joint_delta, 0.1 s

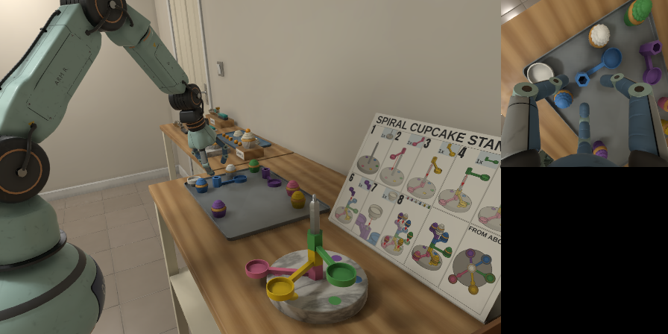R joints -33 34 101 -10 22 103, 495 318 964, 29 16 -94, 48 -88 0, 55, tips 0 -36 146, 31 18 146, -31 18 146. Torso joints 314. Base. Camera 140 -759 1344, 39 86 -33, 90 -44 -8

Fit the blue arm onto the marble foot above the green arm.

R501514495497491502495t500504500i496498500m504498500 B500500500
